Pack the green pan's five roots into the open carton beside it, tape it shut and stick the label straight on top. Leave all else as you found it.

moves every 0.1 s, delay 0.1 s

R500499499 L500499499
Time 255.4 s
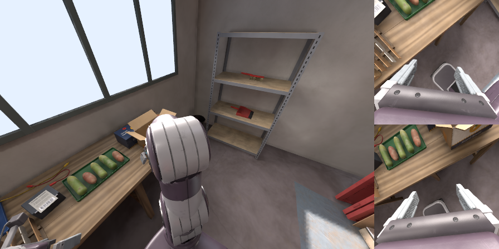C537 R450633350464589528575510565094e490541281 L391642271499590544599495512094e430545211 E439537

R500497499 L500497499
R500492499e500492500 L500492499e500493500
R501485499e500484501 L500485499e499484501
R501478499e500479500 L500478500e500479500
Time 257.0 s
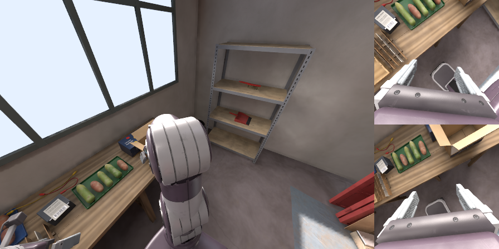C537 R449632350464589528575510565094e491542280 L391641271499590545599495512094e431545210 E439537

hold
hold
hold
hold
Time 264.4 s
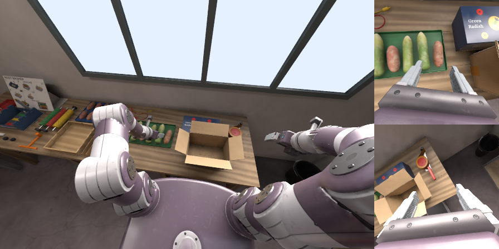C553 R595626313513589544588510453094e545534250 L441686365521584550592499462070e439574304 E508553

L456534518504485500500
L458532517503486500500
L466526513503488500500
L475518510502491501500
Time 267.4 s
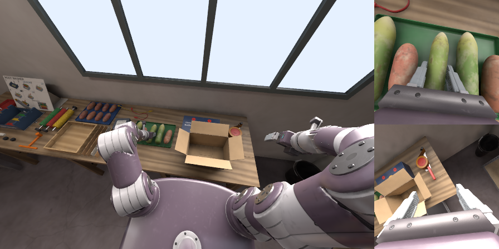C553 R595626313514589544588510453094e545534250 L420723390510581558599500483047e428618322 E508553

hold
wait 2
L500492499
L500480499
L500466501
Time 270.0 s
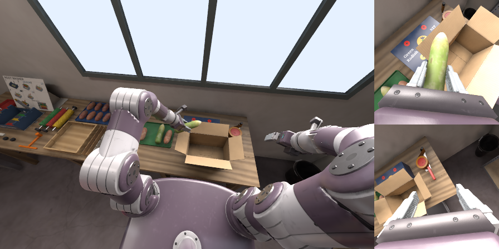C553 R595626313514589544588510453094e545534250 L498662362555581523534503406047e459561306 E508553

L551499478501521500500
L552499478501521499500
L549499479500520499500
L538499483500516500500
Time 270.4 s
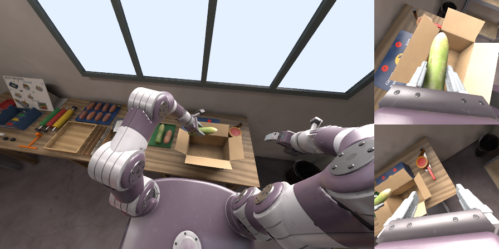C553 R595626313514589544588510453094e545534250 L520662353559581506504505400047e469563308 E508553

L527499487501512499500
L514498493501507499500
hold
hold
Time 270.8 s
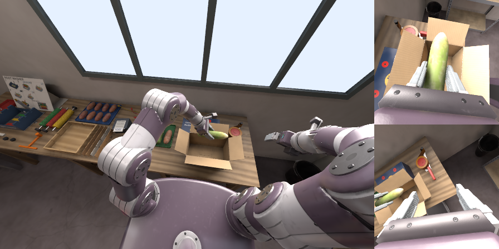C553 R595626313514589544588510453094e545534250 L532663348559581496486505401047e476566309 E508553

hold
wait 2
L499498498
hold
hold
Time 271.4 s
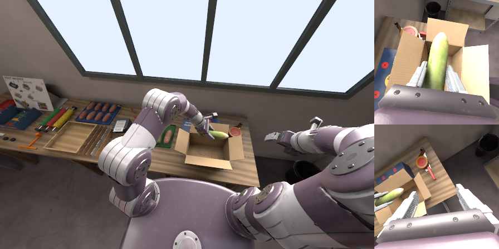C553 R595626313513589544588510453094e545534250 L533662348559581496485505401047e476566309 E508553

hold
L499511500
L500524501501499501500
L502538504503499502500
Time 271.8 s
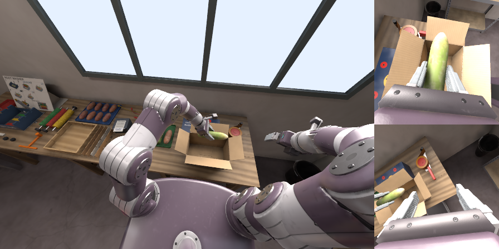C553 R595626313514589544588510453094e545534250 L533666348559581495485505401047e476567310 E508553

L502548505504499503500
L501553504503499503500
L501554503503499503500
L500554502
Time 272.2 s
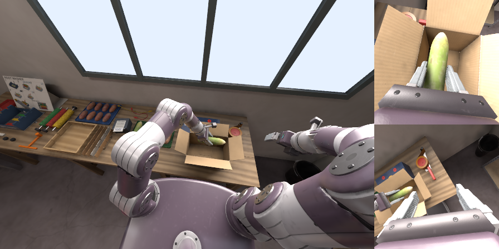C553 R595626313514589544588510453094e545534250 L534687350555583499486508401047e481580315 E508553

L499554500
L498551499501500500500
L498546499
L499534500
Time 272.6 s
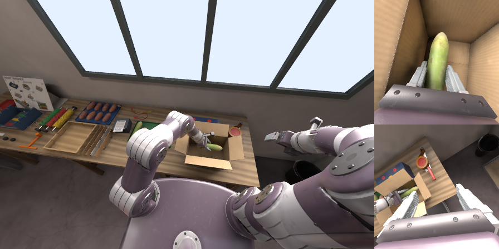C553 R595626313514589544588510453094e545534250 L534709351554584500486509401047e484600320 E508553

L499525499
L499518499
L499516499501500500511
L499509500
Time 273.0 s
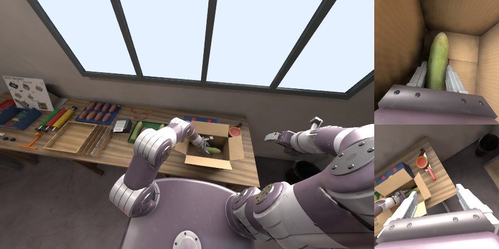C553 R595626313514589544588510453094e545534250 L534721351554584500486509401047e485611321 E508553

hold
hold
hold
hold
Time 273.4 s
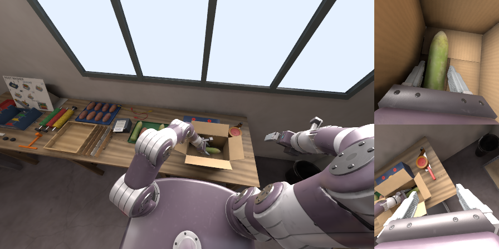C553 R595626313513589544588510453094e545534250 L534722351554584501486510401058e485614321 E508553

hold
L499488499
L499476499
L499464498
L499457497
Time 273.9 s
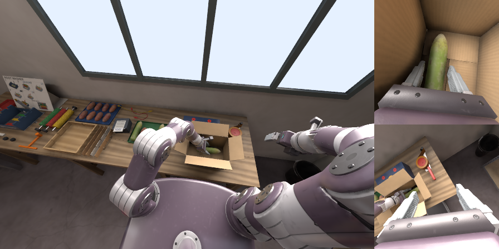C553 R595626313513589544588510453094e545534250 L534718351554584501486510401058e485609320 E508553

L499450496
L499446495
L499444495
L498445496499500500500
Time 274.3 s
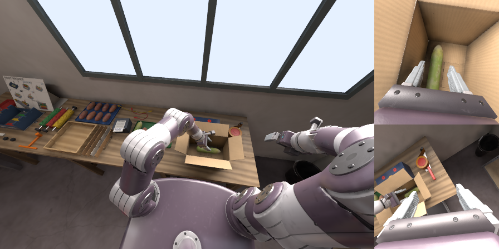C553 R595626313513589544588510453094e545534250 L534698350554584502486511401058e483591317 E508553

L493446497497497500500
L485450498495494499503
L469464500490488498500
L455478502486482497500
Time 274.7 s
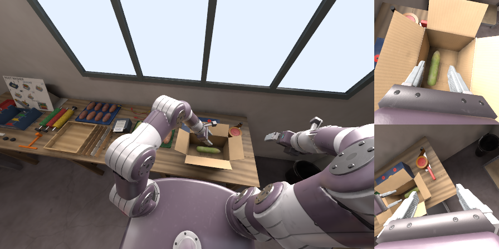C553 R595626313513589544588510453094e545534250 L531675349554584502491508401060e478572311 E508553

L447486503484478497500
L445489504485477497504
L446491505487476496500
L447492506488475495500
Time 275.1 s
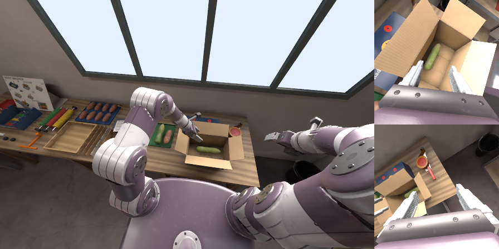C553 R595626313513589544588510453094e545534250 L511668350558581501521487403065e465565311 E508553

L449493508491474495500
L449496511493473496504
L448505513495473497500
L448513515498473499500
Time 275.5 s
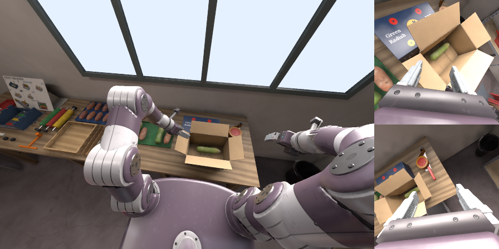C553 R595626313513589544588510453094e545534250 L489666354562578513553472420069e452562310 E508553

L450523516501474501500
Re500500501 L453529517502476503503e483522500
L455534518503478506500
L456535518504479508500
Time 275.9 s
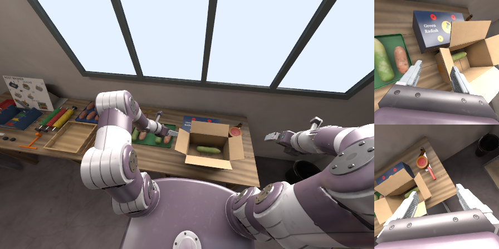C553 R595626313513589544588510453094e546534250 L468674361553577534578471444072e443568310 E508553

L456536518504480509500
L456537518504481511500
L458537518504482513500
L459536517504483513500
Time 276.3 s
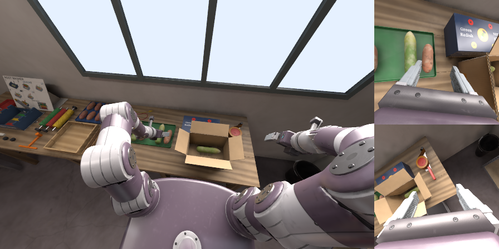C553 R595626313514589544588510453094e545534250 L450690369532580550593483467072e439581311 E508553

L467528512503487511500
L477519508502490508500
L487509504501494505500
L495503501
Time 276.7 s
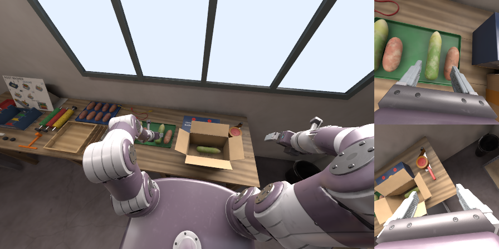C553 R595626313514589544588510453094e546534250 L437702375510581558599498485072e439594310 E508553

hold
hold
L501507505
L502515511501500500497
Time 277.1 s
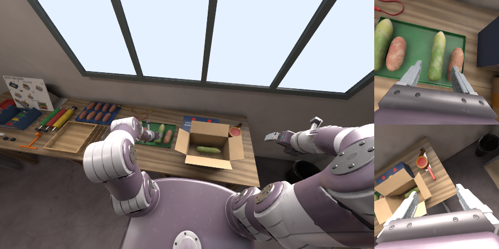C553 R595626313514589544588510453094e545534250 L435703375507581558599500487072e439596309 E508553

L502522515
L503525517
L503522516
L502518513500499500500
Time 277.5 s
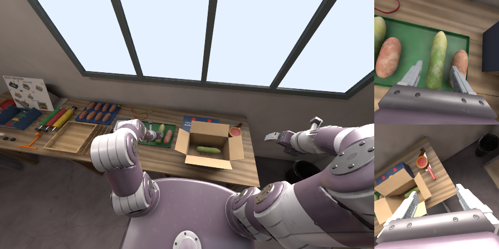C553 R595626313514589544588510453094e545534250 L436712381508581558599500487069e440605314 E508553

L501516512
L501516511
L501515510
L501512509500500500460
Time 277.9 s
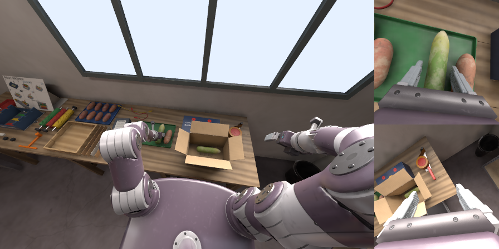C553 R595626313514589544588510453094e545534250 L437720387507581558599500488069e440613319 E508553

L501507505500500500460
L500502502501500500460
hold
hold
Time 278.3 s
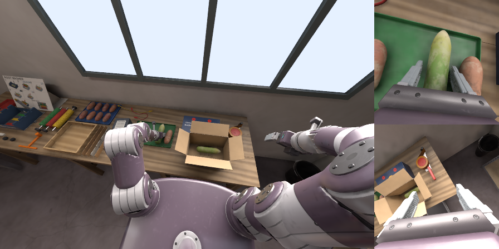C553 R595626313514589544588510453094e546534250 L437724390507581558599500488069e440618320 E508553

L500499499500500501460
L500499499500500500490
L500499499500500500490
L500499499500500500490
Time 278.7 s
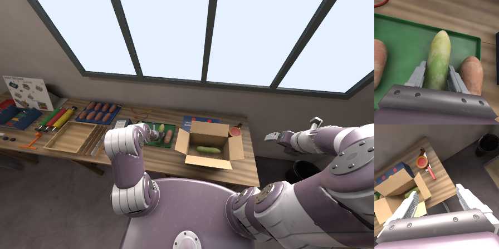C553 R595626313514589544588510453094e545534250 L437724390507581559599500488052e440618320 E508553

hold
hold
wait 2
L500489499
L500477499
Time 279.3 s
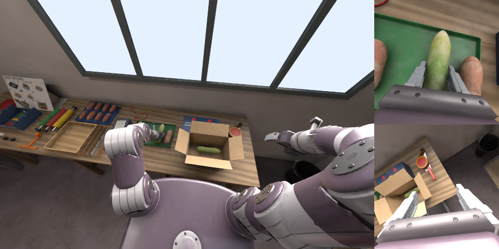C553 R595626313514589544588510453094e546534250 L437723389507581558599500488052e440618320 E508553

L500463500
L503456498500501500500
L511450495500505500500
L520451490500510500500
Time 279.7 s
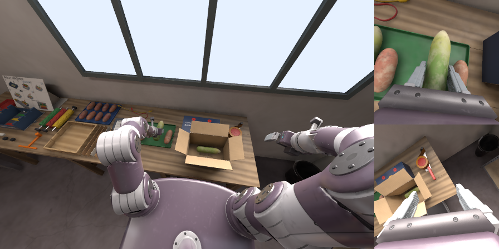C553 R595626313514589544588510453094e546534250 L438708389507581558599500487052e441605319 E508553

L529452487500514499500
L534454484499516499500
L535456483499516499500
L536456482500517499500
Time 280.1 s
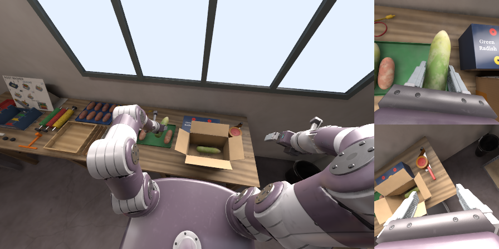C553 R595626313514589544588510453094e546534250 L450689383519581555595500468052e444586315 E508553

L535457481500517499500
L536458481499517499500
L539461480499519499500
L542466477499521499500
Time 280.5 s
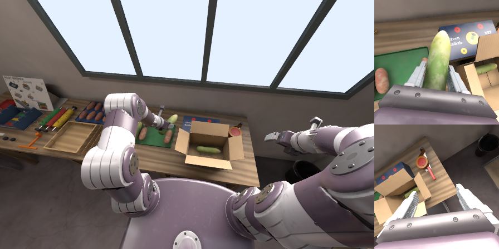C553 R595626313514589544588510453094e545534250 L465672375531582548584499446052e448569310 E508553

L546474474499522498500
L550482472499524498500
L551489471499525499500
L551493471499525499500
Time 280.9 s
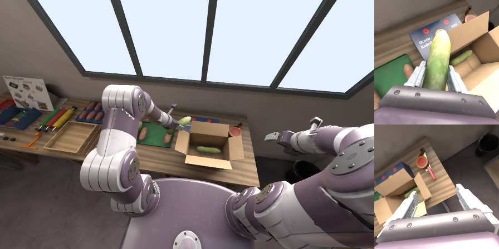C553 R595626313514589544588510453094e545534250 L485663365546582534563498422052e454559306 E508553

L552496470500526498500
L552497469500526498500
L550498469499525498500
L550498469499525499500
